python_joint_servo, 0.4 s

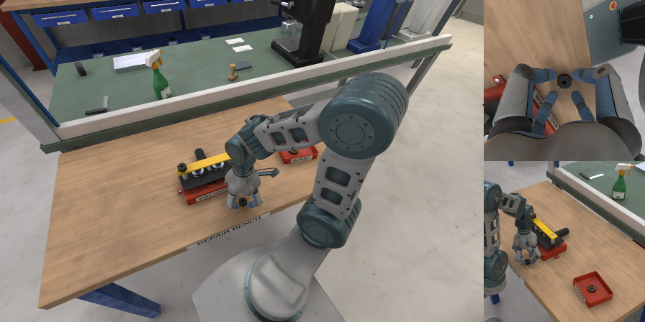R joints 72 -96 0 140 0 41 -88, 339 -61 37, 0 0 -100, -37 93 0, 46, tips 0 -32 157, 33 0 158, 0 32 157, -33 0 158. Torso joints 559. Base. Camera 8 126 687, 56 -31 -76, -48 -87 0
arm.servo_j([1.265, -1.668, -0.004, 2.438, 0.002, 0.708, -1.544])
arm.gripper.move(0.046)
arm.move_thumb(0.000, -0.032, 0.157)
arm.move_index(0.033, 0.000, 0.158)
arm.move_middle(0.000, 0.032, 0.157)
arm.move_ring(-0.033, 0.000, 0.158)
torso.move(0.559)
base.move(0.000, 0.000, 0.000)

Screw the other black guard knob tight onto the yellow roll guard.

arm.servo_j([1.371, -1.766, 0.109, 2.384, 0.004, 0.651, -1.469])
arm.move_index(0.033, 0.000, 0.157)
arm.move_ring(-0.032, 0.000, 0.157)
